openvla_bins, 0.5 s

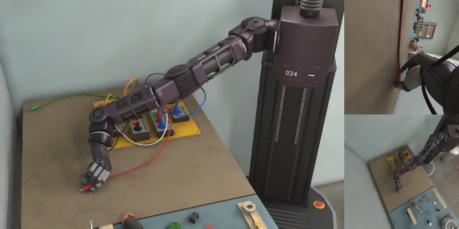R -234 197 1208, -55 82 -13, 68 35 -64, 14, tips 12 21 104, 13 57 106, 5 37 62, -8 34 56, -18 33 50. Base. Camera 829, -1 -84 -55

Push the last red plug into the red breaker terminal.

129 127 128 128 128 128 15 128 133 128 128 123 128 128 128 128 128 128 128 128 128 128 128 128 128
